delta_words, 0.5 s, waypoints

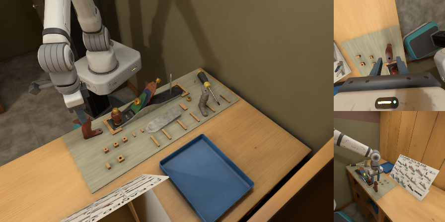R -280 562 474, 0 100 0, -44 0 90, 40. Camera 1510, 1 75 66, 100 -1 0

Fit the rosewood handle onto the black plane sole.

R down 41 tipaway 0
